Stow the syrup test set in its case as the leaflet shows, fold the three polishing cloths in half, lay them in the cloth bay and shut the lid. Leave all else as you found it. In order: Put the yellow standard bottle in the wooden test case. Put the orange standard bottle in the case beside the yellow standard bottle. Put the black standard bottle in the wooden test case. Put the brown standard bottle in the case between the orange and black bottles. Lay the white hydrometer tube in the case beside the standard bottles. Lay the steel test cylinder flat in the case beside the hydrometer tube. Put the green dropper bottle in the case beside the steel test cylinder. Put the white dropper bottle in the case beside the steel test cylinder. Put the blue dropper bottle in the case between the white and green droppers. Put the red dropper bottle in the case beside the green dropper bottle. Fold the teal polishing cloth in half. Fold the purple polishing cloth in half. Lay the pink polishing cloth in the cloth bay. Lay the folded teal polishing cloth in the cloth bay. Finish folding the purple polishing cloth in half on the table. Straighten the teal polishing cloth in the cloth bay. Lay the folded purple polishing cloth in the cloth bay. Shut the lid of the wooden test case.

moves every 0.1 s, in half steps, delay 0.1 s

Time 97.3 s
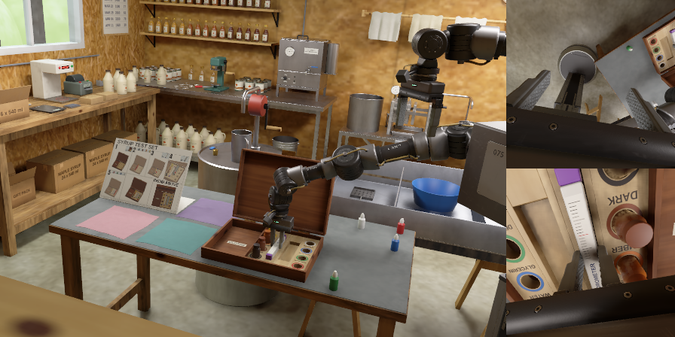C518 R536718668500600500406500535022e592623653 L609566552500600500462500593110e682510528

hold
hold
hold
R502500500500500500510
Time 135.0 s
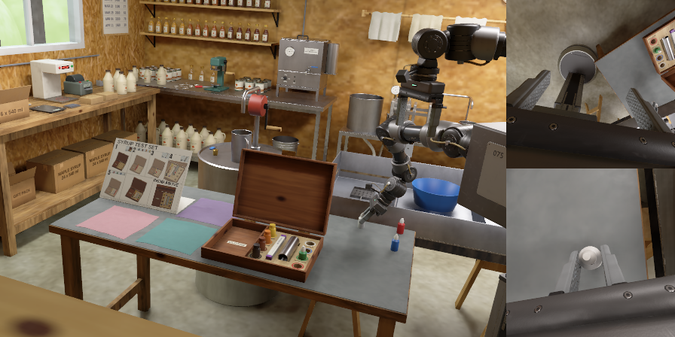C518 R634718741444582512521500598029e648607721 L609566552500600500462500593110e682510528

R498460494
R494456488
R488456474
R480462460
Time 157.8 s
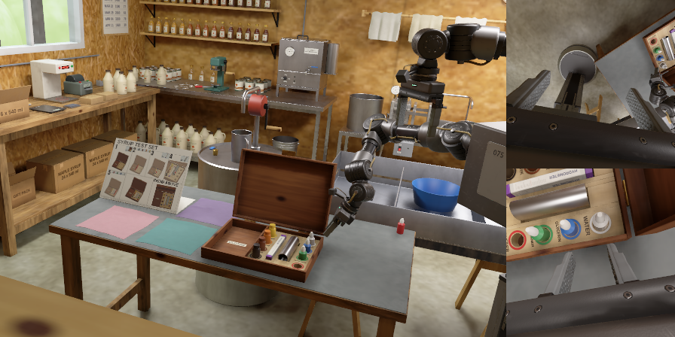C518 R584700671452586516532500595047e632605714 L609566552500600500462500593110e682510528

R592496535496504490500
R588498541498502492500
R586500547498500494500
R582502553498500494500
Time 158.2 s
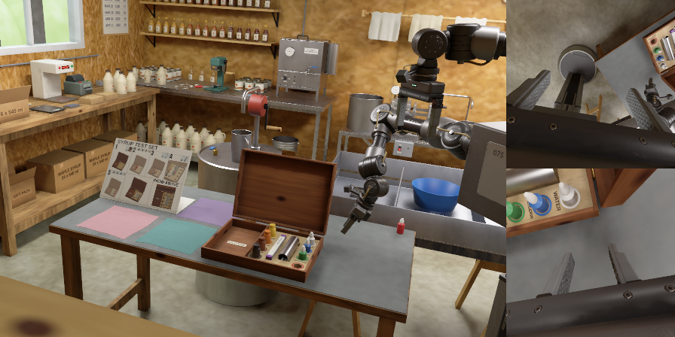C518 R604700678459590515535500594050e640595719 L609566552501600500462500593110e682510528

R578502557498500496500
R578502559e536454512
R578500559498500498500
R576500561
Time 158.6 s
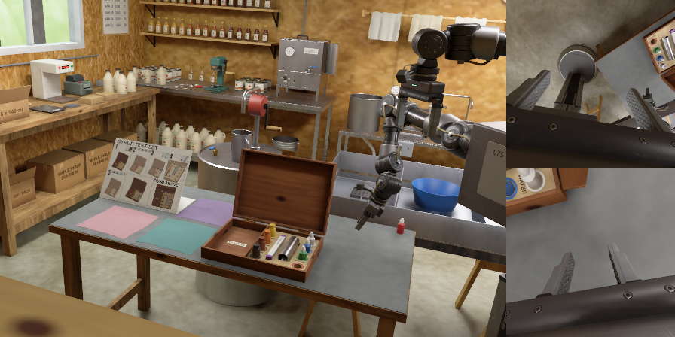C518 R620700690461591514534500594050e647584722 L609566552500600500462500593110e682510528

R578502561500500498500
R578502559500500498500
R576502559498500498500
R578502561498500498500
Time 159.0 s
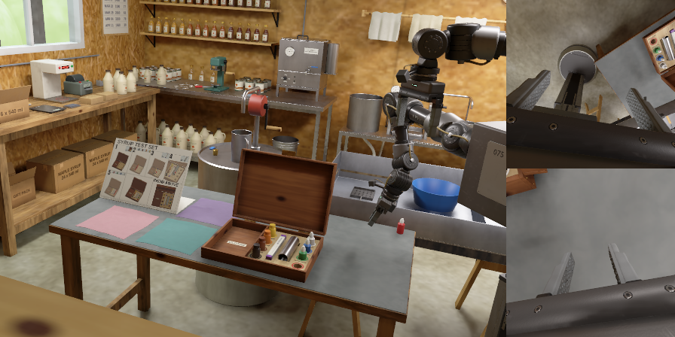C518 R636700702463592514535500594050e651580722 L609566552500600500462500593110e682510528

R578502559498500498500
R578504559500500498500e486528498
R578504559500500498500e478536496
R578504559500500496500e480552498
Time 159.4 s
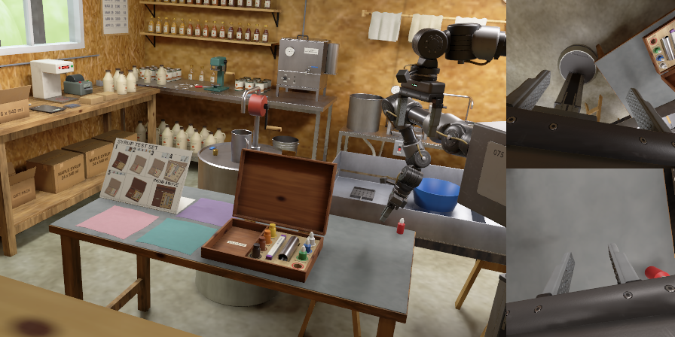C518 R652701714465593513534500594050e650582722 L609566552500600500462500593110e682510528

R576502559e490554500
R578504557500500498500e502560502
R574506555500500498500
R568508548498500498500
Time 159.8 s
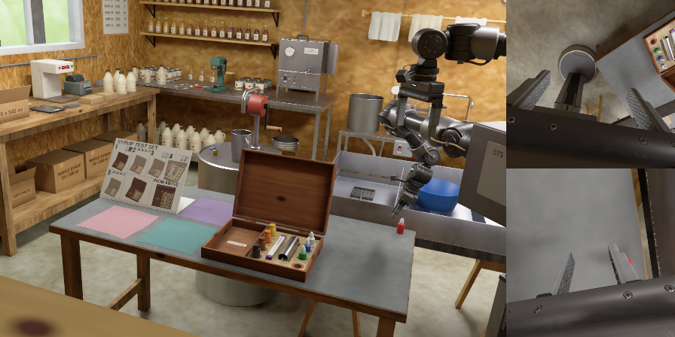C518 R667702725466593512534500594050e648592722 L609566552500600500462500593110e682510528

R554514538e522542506
R540520528500502498500e524534504
R526528520e520532502
R514534510
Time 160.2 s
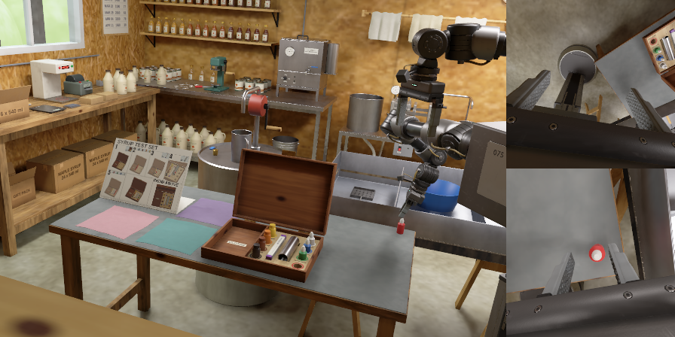C518 R677705733468594511535501594050e652601723 L609566552500600500462500593110e682510528

R502536502
R502538500
R502536500
R500536500
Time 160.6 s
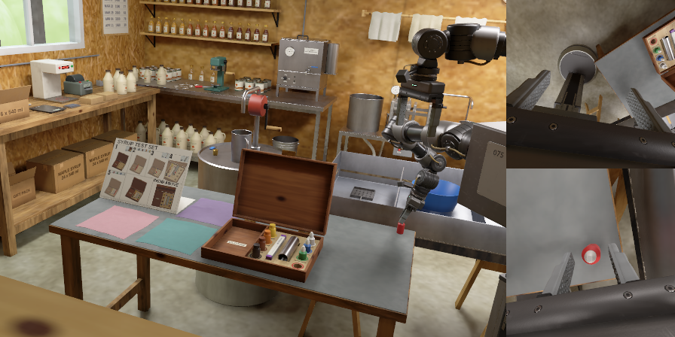C518 R677712733468594511535501594050e654607723 L609566552500600500462500593110e682510528

R500530500
R500524500
R502516500
R500510500
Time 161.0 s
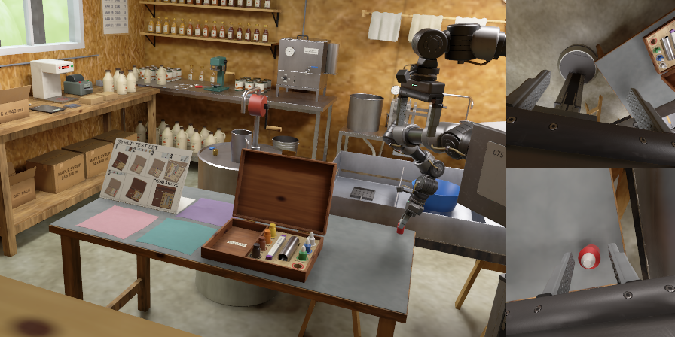C518 R678718733468594511535500594050e656611722 L609566552500600500462500593110e682510528

R500506498
hold
hold
hold
R500498500500500500497
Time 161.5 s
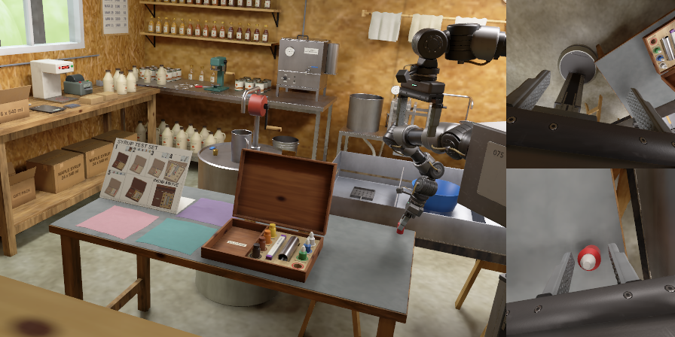C518 R677719733468594512535500594050e656613722 L609566552500600500462500593110e682510528

hold
R500500500500500500497
hold
R502500500500500500497
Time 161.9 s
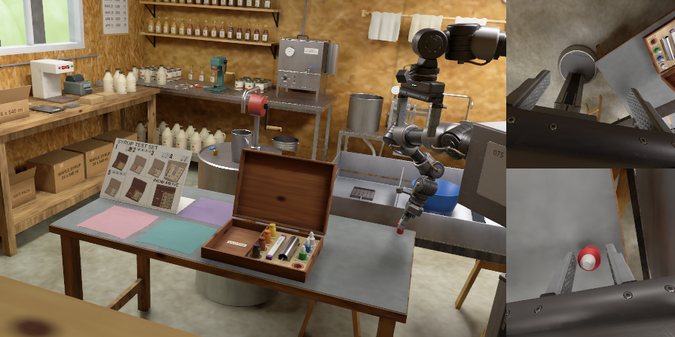C518 R677719733468594512535500594044e656612722 L609566552500600500462500593110e682510528

hold
R500498500500500500497
hold
R500500498500500500497
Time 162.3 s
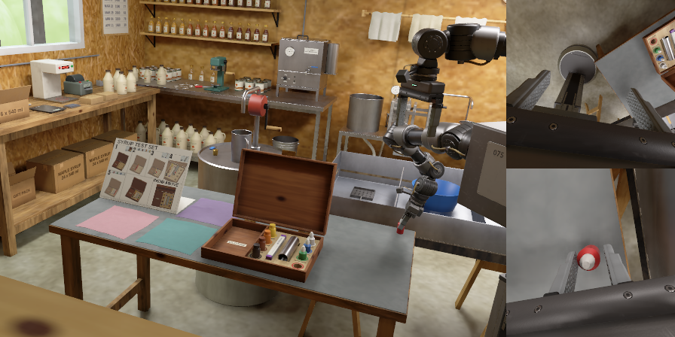C518 R678719733468594512535500594038e656612722 L609566552500600500462500593110e682510528

hold
R500500498500500500497
hold
R500500500500500500497
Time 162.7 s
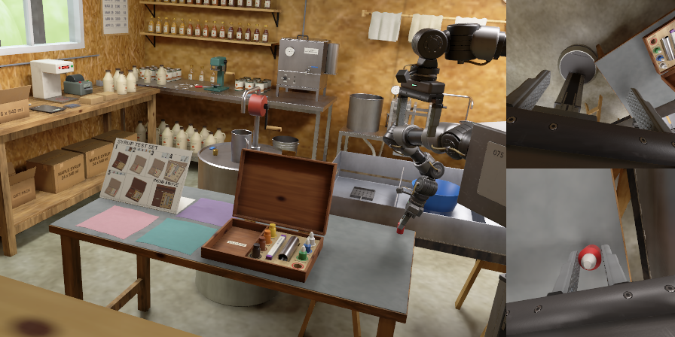C518 R677719733468594511535500594032e656612722 L609566552500600500462500593110e682510528

hold
R500500500500500500497
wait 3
R500494500
R500488500
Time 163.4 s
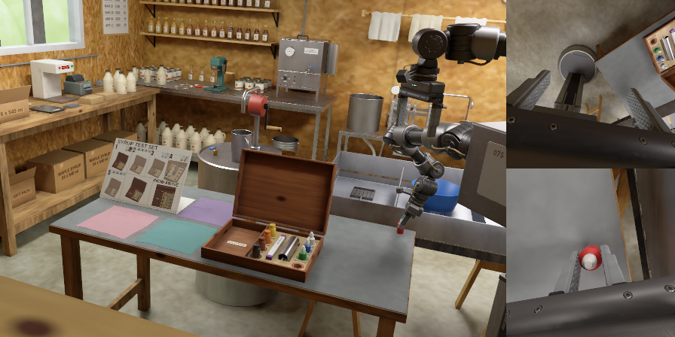C518 R677719733468594511535500594029e656612722 L609566552500600500462500593110e682510528

R502478500
R500470498
R494462494
R486460488500498500500
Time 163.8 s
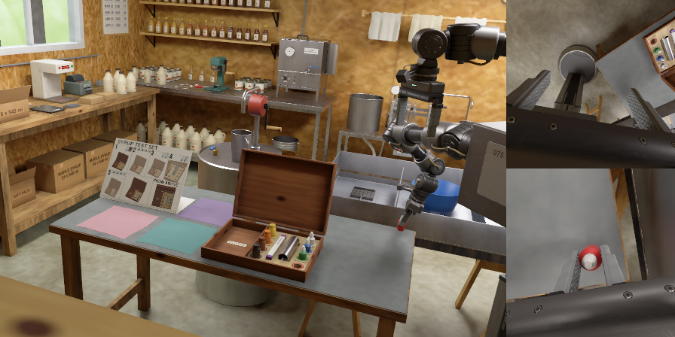C518 R677715733468594512535500594029e655610722 L609566552500600500462500593110e682510528

R472464476
R458470464500496500500
R444478452500496500500
R436484444500494500500
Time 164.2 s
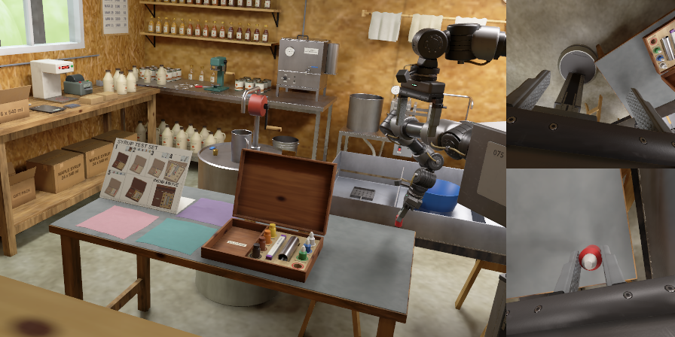C518 R671708728468594511533500594029e651602722 L609566552500600500462500593110e682510528

R430490440500494500500
R428492437500494500500
R428492437500494500500
R428490435
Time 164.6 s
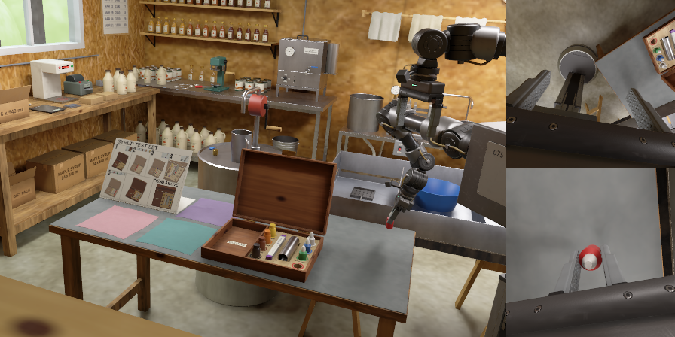C518 R657706716468594511530500596029e646592721 L609566552500600500462500593110e682510528

R428490435498494500500
R426490435498494500500
R426492435500494500500
R428492437500496500500
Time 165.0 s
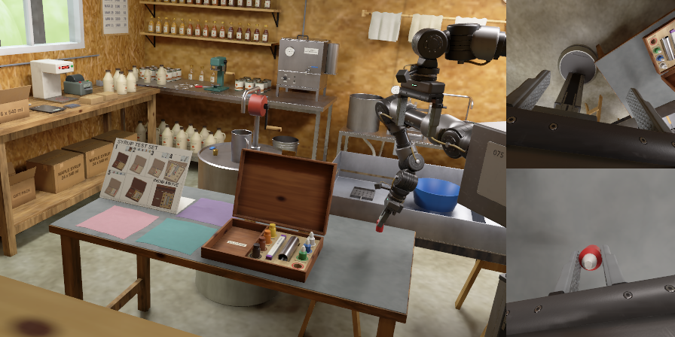C518 R645704705467594509526500596029e644585720 L609566552500600500462500593110e682510528

R428492435500494500500
R426490435
R426490435498494500500
R428492435498494500500
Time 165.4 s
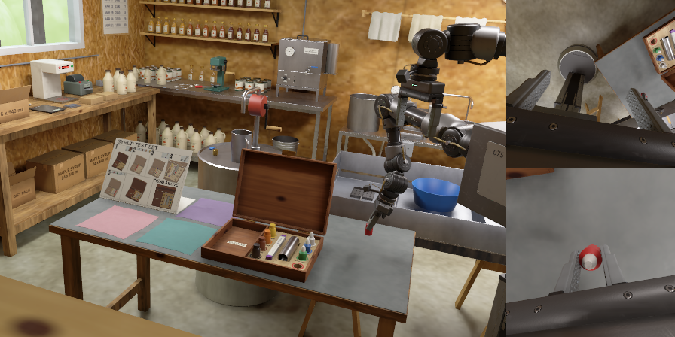C518 R628703690467594508523500597029e642582719 L609566552500600500462500593110e682510528

R430492436
R430492436500496500500
R432494436500496500500
R432496434500496498500
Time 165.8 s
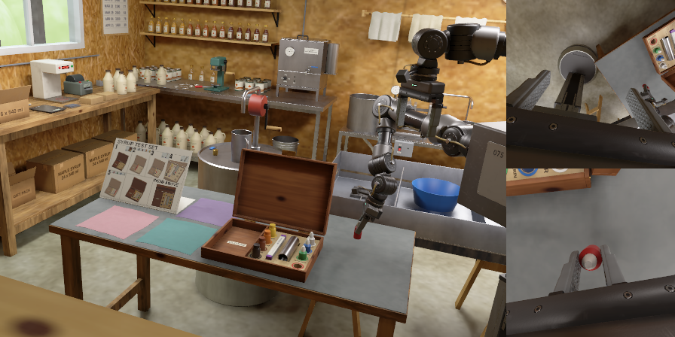C518 R616701679466594506520501598029e641586719 L609566552500600500462500593110e682510528

R434496434502496498500
R434496432
R438498430e456606462
R438500428
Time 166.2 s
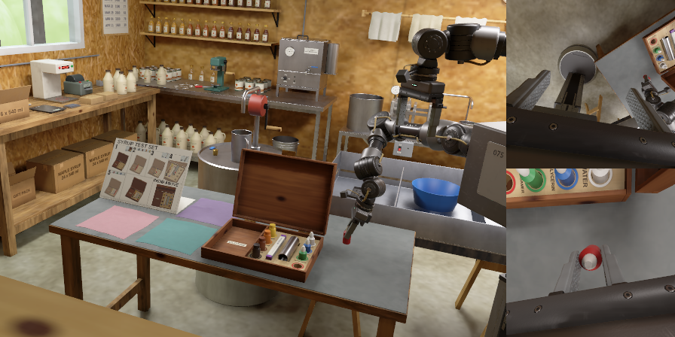C518 R601700664466594505518501598029e637603717 L609566552500600500462500593110e682510528

R438500428
R438502428e432566432
R438502434e430536432
R438502440500502500500e434516436
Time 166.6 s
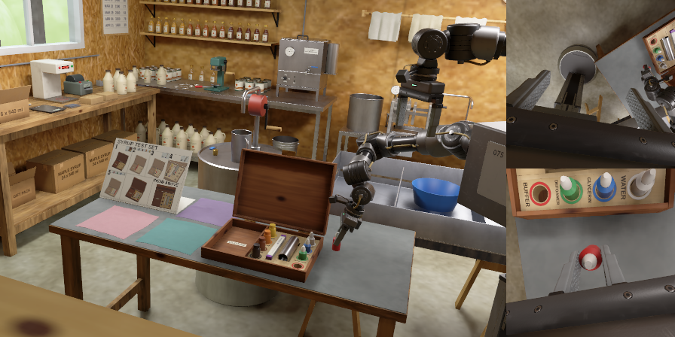C518 R590700651467594505517500598029e625620705 L609566552500600500462500593110e682510528

R438504450e444506444
R436506456500502500500e448498450
R436508466500502500500e454488454
R440508474500504502500e462486462
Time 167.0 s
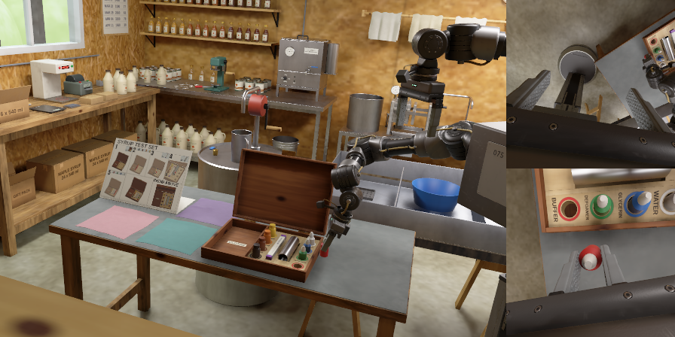C518 R575701639467594506519500598029e613622693 L609566552500600500462500593110e682510528

R448508480e468484468
R456506484
R470502490500502500500
R482502494
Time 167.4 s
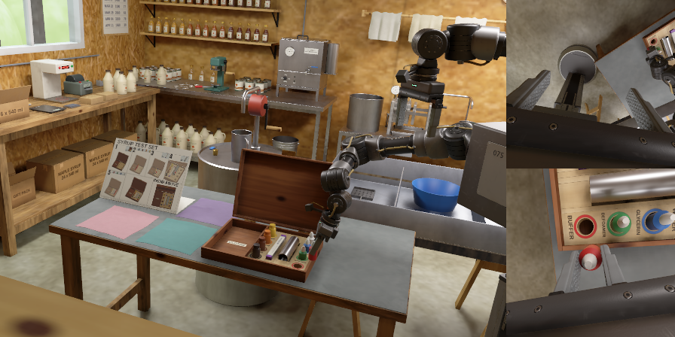C518 R565703635467594507520500598029e606620687 L609566552500600500462500593110e682510528

hold
R498500500
hold
hold
R496502500
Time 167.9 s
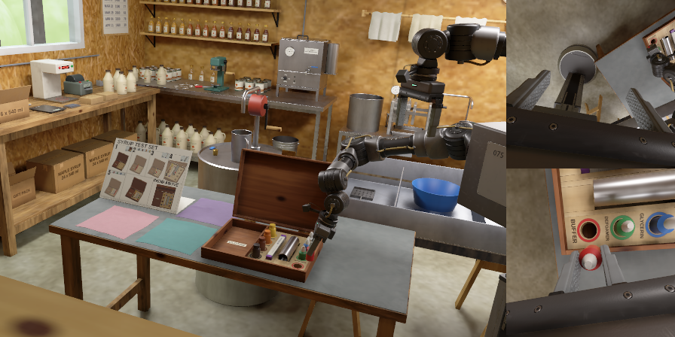C518 R563703635467594507521500598029e606620685 L609566552500600500462500593110e682510528

R490504502
R482508504
R476512504
R472516506
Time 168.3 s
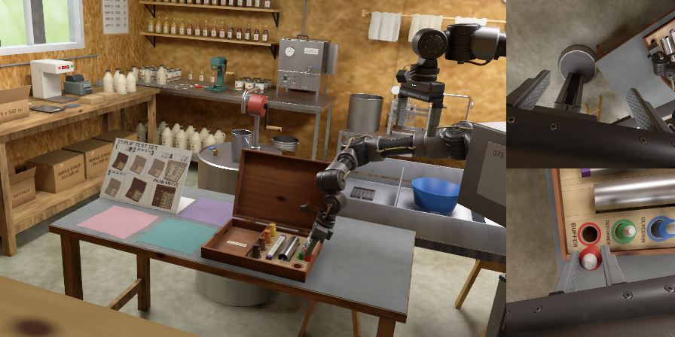C518 R561705635467594507521500598029e605621685 L609566552500600500462500593110e682510528

R470516504
R472516506
R476514504
R484512504
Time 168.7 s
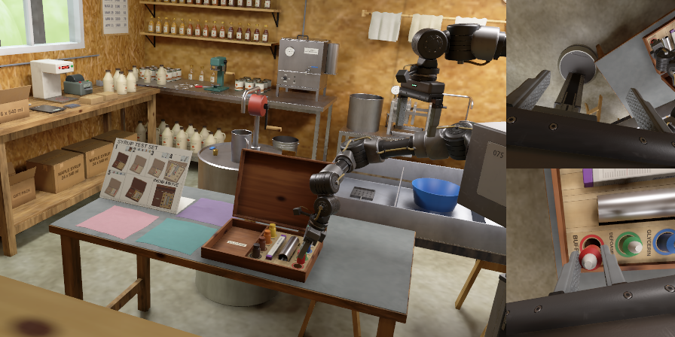C518 R556708636467594507521500598029e605622683 L609566552500600500462500593110e682510528

R492510502
R498510500
R500512498
R502514500
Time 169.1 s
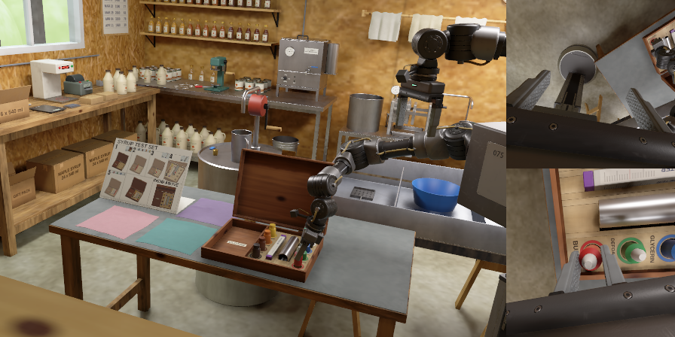C518 R553710637467594507521500598029e605623682 L609566552500600500462500593110e682510528

R502516500
R500516500
R500516498
R500516500
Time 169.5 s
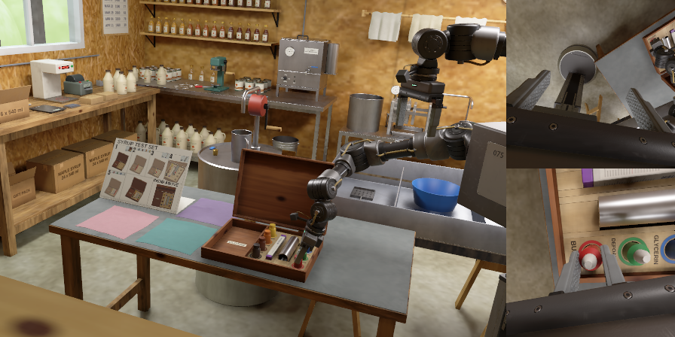C518 R553713637467594507521500598029e605624682 L609566552500600500462500593110e682510528

R500516500
R502514500
R502508498
hold
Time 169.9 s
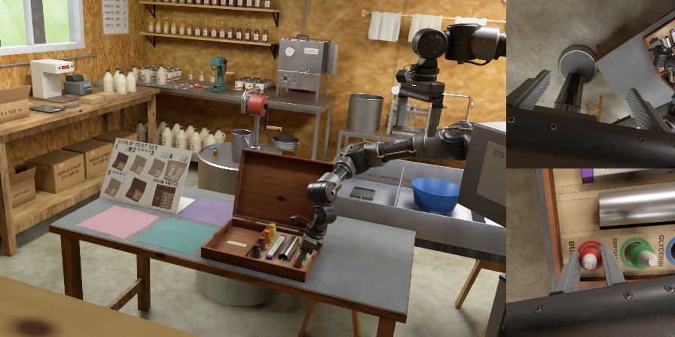C518 R554717637467594507521500598029e605626681 L609566552500600500462500593110e682510528

R500500500
hold
hold
R500500500500500500513
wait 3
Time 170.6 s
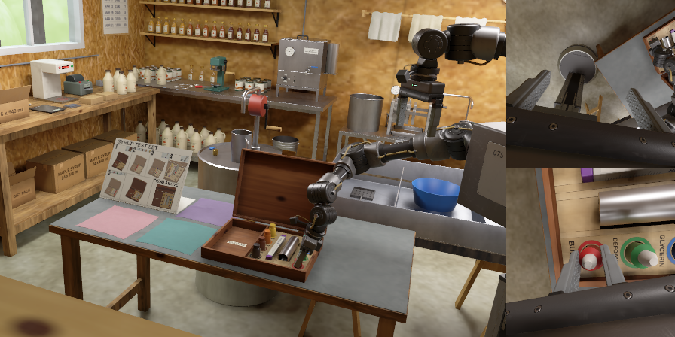C518 R553717636467594507521500598036e605626681 L609566552500600500462500593110e682510528

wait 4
R500496500
R500490500
R500480500
R502470500
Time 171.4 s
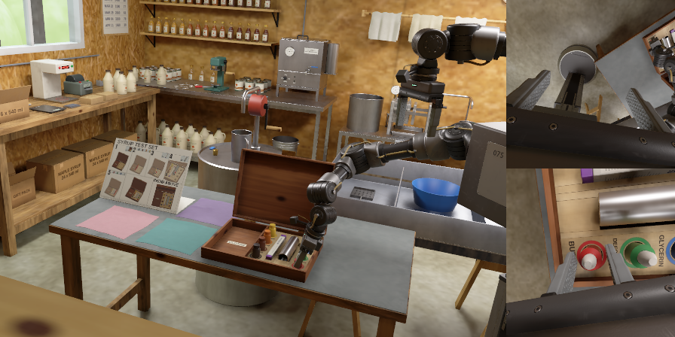C518 R553716637467594507521500598042e605626681 L609566552500600500462500593110e682510528

R504460498
R504454496
R510452492500504498500
R518452486498508498500
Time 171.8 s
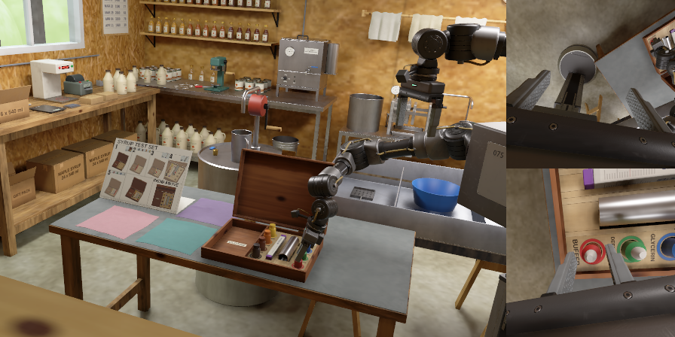C518 R554709636466594507521500598042e605623683 L609566552500600500462500593110e682510528

R530458476498516496500e484480486
R540464466496520494503e476474476
R552468456496526492500e466466464
R560472448494530490500e462462456
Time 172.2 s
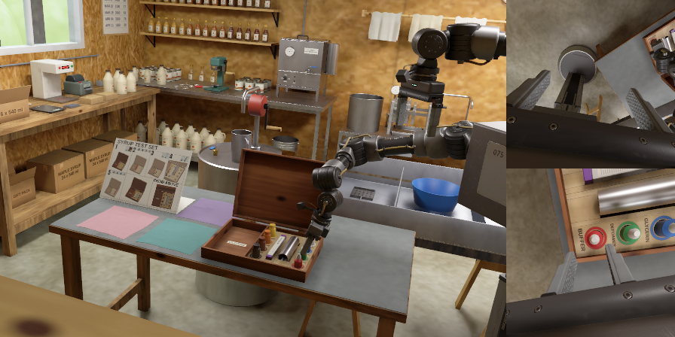C518 R559700632469595508530502595045e602618681 L609566552500600500462500593110e682510528

R564472444494534490500e462464450
R566474444494536488500e462460444
R568474444494536488500e462452440
R568474444494534488503e464448440
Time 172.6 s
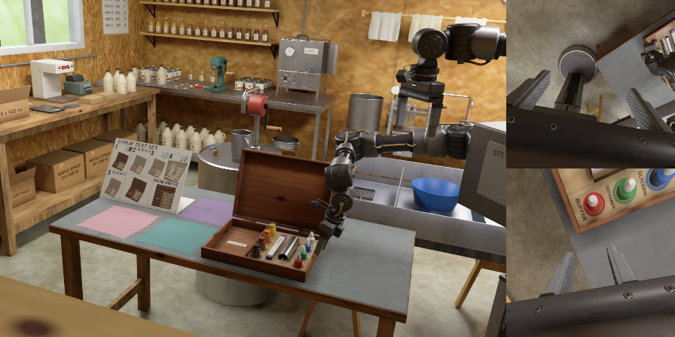C518 R570696623476597510547503588045e595611672 L609566552500600500462500593110e682510528

R568474444494534490500e470456444
R566474444494534490504e474458440
R566474444494534490500e476452438
R562476448494532490500e480450438
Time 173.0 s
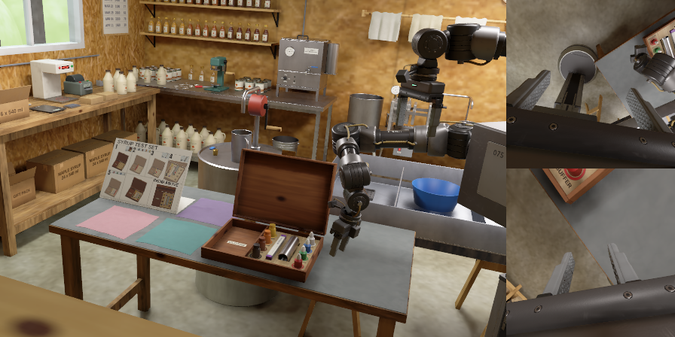C518 R585690611486599510569503572049e589602660 L609566552500600500462500593110e682510528

R554480454494528490500e484450450
R544484462496522492500e488460456
R532488474496516494500e494470470 Le500502500
R520490482498510496500e496476478
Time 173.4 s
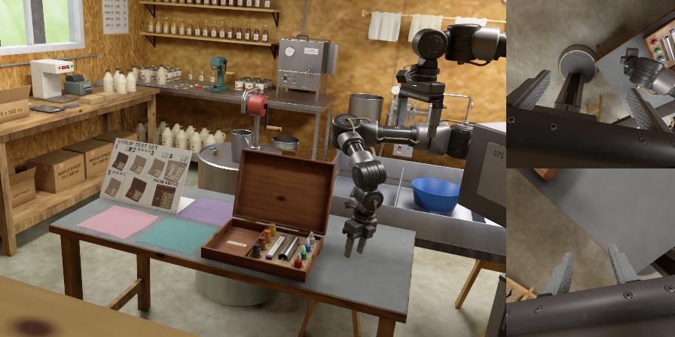C518 R596686602493599508582501557049e586593649 L609566552501600500462500593110e682511528

hold
hold
hold
hold
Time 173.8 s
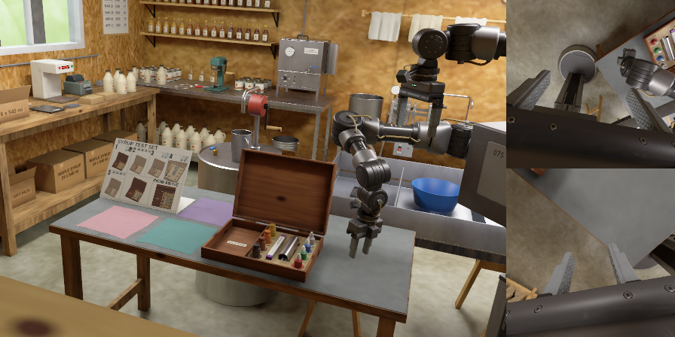C518 R598685600495600508584500554049e585590646 L609566552500600500462500593110e682510528

B500500505
B500500513
B500500524
R500498496 B500500534
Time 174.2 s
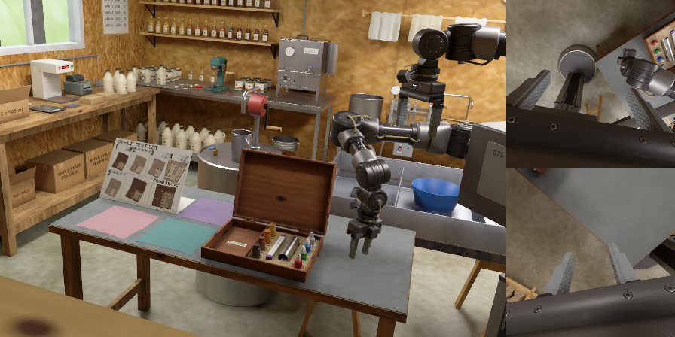C518 R598685599495600507584500555049e584590644 L609566551500600500461501592110e683510528

R500498494500500500500 L502500494 B500500544
B500500551
B500500560
B500500566
